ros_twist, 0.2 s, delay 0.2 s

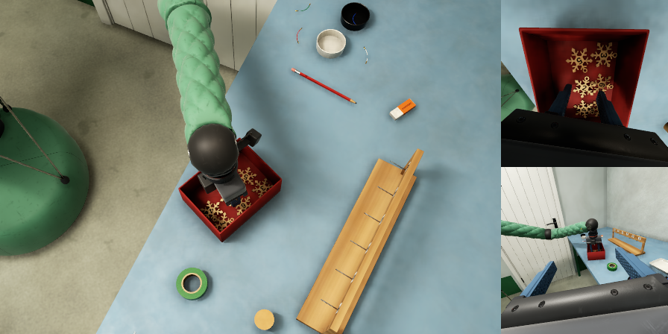R 720 -242 279, 17 98 -7, 98 -16 11, 110. L 866 229 39, 7 4 -100, 90 -43 5, 47. Camera 1109 -35 1042, -22 31 -93, 82 57 0

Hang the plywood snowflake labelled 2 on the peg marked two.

right_twist: {linear: {x: 0.000, y: 0.000, z: 0.000}, angular: {x: 0.00, y: 0.00, z: 0.00}}
right_gripper: {position: 0.110}
left_twist: {linear: {x: 0.000, y: 0.001, z: -0.024}, angular: {x: 0.00, y: 0.00, z: 0.00}}
left_gripper: {position: 0.047}
